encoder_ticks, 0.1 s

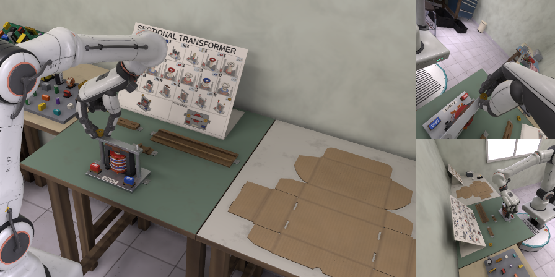R joints 14 10 99 -3 110 -158, 494 6 131, -1 0 -100, -23 97 1, 15, tips 20 48 176, 35 82 178, 9 86 177, -14 57 89, -30 57 80. Torso joints 357. Base. Camera -438 -604 899, 77 24 -58, 33 -94 5
2206,2164,3173,2013,3300,252,15,20,48,176,35,82,178,9,86,177,-14,57,89,-30,57,80,357,0,0,2048

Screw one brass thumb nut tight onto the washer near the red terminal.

2234,2092,3258,2135,3142,463,0,23,64,171,32,71,175,9,79,175,-14,58,85,-29,57,78,357,0,0,2048
